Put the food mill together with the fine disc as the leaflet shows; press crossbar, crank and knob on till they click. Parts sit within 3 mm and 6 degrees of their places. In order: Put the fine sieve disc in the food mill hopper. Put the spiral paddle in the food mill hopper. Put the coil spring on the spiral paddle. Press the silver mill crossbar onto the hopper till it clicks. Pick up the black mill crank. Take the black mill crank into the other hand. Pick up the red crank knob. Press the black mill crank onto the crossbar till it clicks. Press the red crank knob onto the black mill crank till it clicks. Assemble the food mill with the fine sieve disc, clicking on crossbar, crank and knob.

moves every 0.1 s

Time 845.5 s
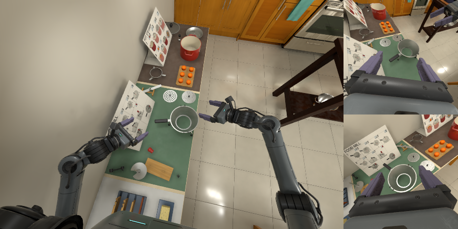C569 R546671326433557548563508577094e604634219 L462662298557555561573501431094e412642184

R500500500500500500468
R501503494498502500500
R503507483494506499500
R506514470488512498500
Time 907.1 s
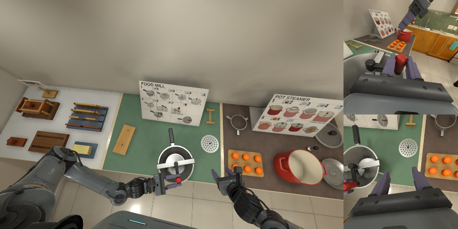C569 R560682247492586550599500516060e636593186 L512692236598514516516500401031e394635255

hold
hold
L498506501
L498503502
L498500502
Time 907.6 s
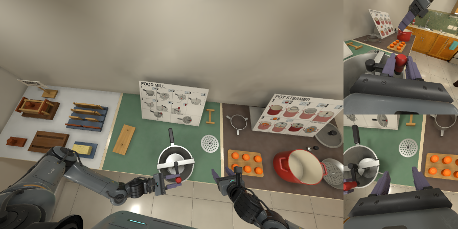C569 R560682247492586550599500516060e636593186 L512692236598514516516500401031e394635255

L499498502
L499496501
hold
hold
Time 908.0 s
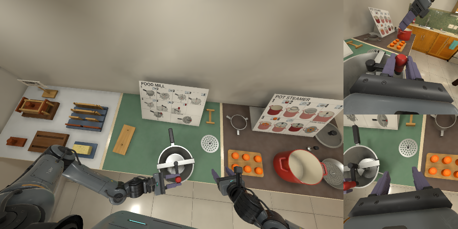C569 R560681247492586550599500516060e636593186 L512691237598516515516499401031e393634256

hold
L500499500
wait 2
L500501500
L500501500501500500517
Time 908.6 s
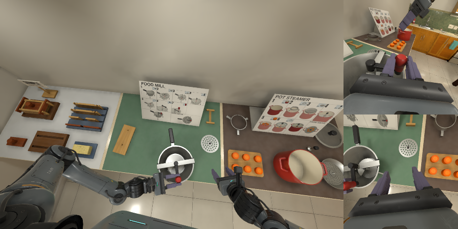C569 R560681247492586550599500516060e636593186 L512691237598515516516499401031e393634256

hold
hold
hold
hold
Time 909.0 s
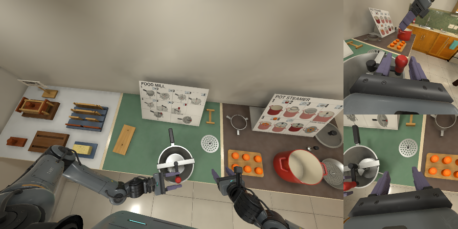C569 R560681247492586550599500516060e636593186 L512691237598515516516500401048e393634256

hold
L499499500
L492490499
L483481499500500500522
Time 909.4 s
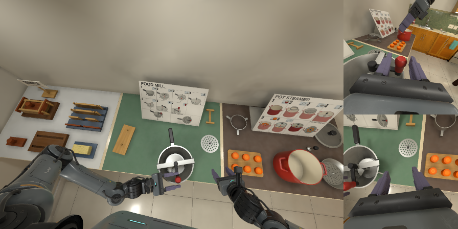C569 R560681247492586550599500516060e636593186 L509688236598516516516500401048e391632256

L469476503
L458475509
L451480517
L448487522500500499500e460457492
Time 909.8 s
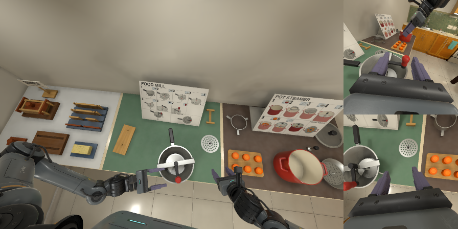C569 R560682247492586550599500516060e636593186 L490679242597516516516500401068e376618257

L447492526
L447495527
L451497528
L457498525
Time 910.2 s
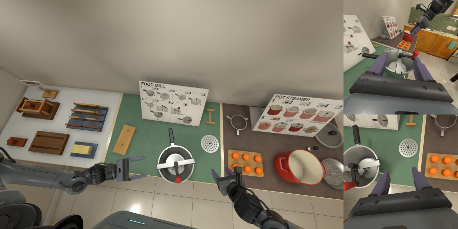C569 R560682247492586550599500516060e636593186 L468677253598515516516500401070e362600252

L467500519
L479501513
L489501508
L494500504
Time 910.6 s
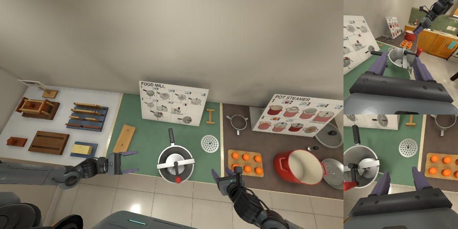C569 R560682247492586550599500516060e636593186 L459677259598515516516500401070e359594250

L497500502
hold
hold
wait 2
L510504493500500500460
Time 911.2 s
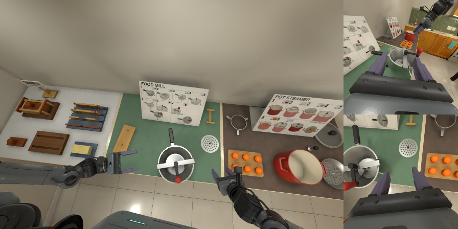C569 R560682247492586550599500516060e636593186 L459677259598515516516500401070e359594250

L521508484500500500460
L534512474500500500460
L542515469e522538510
L546516466500500500460
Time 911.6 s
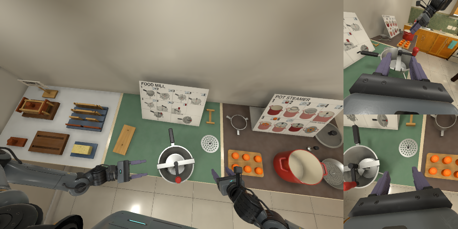C569 R560682247492586550599500516060e636593186 L473682249598515516516500401043e366606253

L547516466500500500460
L546515468500500500470
L543514475
L537510486
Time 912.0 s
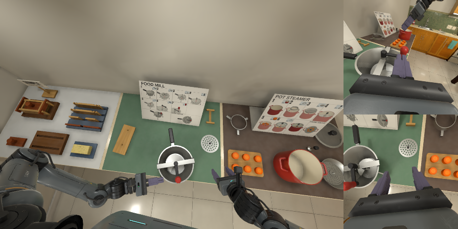C569 R560681247492586550599500516060e636593186 L493688235598514516516500401000e379624252

L531506496
L525503501
L518502502e514508505
L511500502
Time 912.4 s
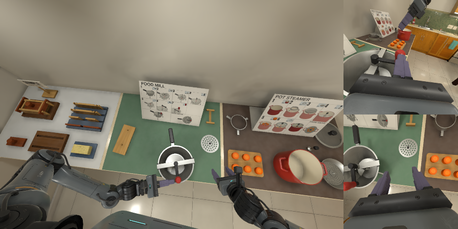C569 R560681247492586550599500516060e636593186 L504690234598515516516500401000e387631253

L506500502
hold
L501500500
hold
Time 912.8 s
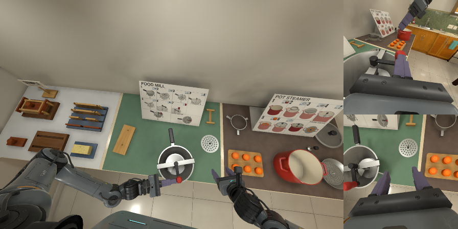C569 R560682247492586550599500516060e636593186 L506690235598515516516500401000e388632253

L500500500
hold
hold
L489499498
L477497496500500500540
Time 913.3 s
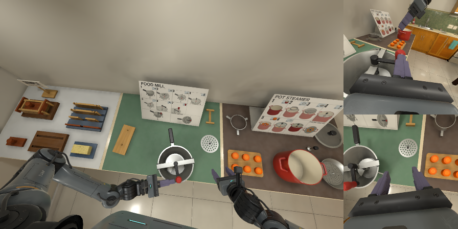C569 R560681247492586550599500516060e636593186 L503690234598515516516500401000e387631253

L465493494500500500540
L457490493500500500540
L451486493500500500540
L450483492500500500540
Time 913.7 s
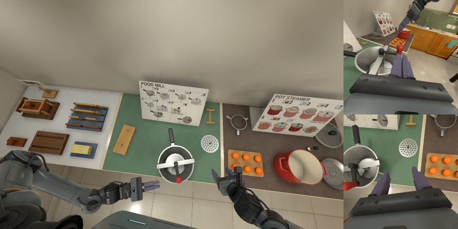C569 R560681247492586550599500516060e636593186 L483685231598515516516500401014e374620250

L452482492500500500540e468464487
L456484493500500499540e472465486
L466488494500500499535
L478492496
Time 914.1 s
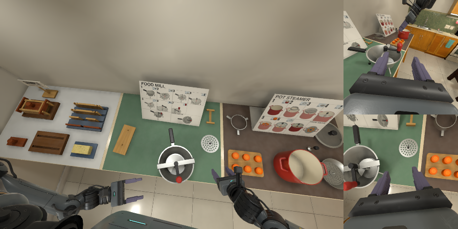C569 R560682247492586550599500516060e636593186 L466679228598515516516500401070e362606245

L490495498
hold
hold
hold
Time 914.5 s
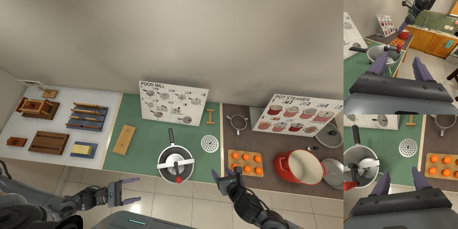C569 R560682247492586550599500516060e636593186 L464678228598515516516500401070e361603244

hold
hold
hold
hold
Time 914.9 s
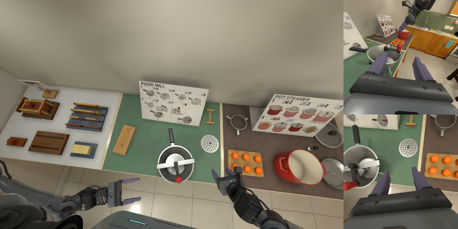C569 R560682247492586550599500516060e636593186 L464678228598515516516500401070e361604244

hold
hold
hold
hold
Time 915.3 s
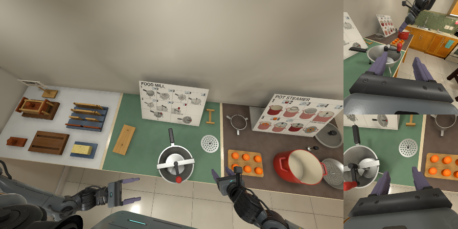C569 R560682247492586550599500516060e636593186 L464678228598515516516500401070e361604244

done
